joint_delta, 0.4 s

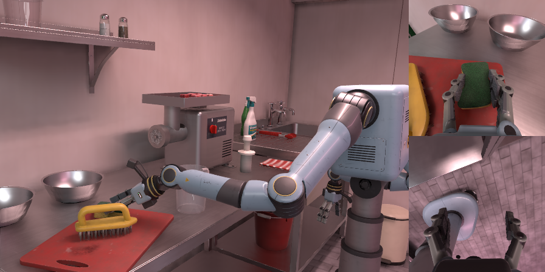R joints -31 8 126 4 -89 22, 194 -279 655, 5 -5 -100, -29 -96 3, 104. L joints 15 51 78 28 -37 -155, 601 660 888, 79 35 -50, 41 -91 0, 49. Torso joints 403. Camera -231 1379 1311, 56 -81 -18, -82 -57 4

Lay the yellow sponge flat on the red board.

R500499500499499500500 L499497495499505498523
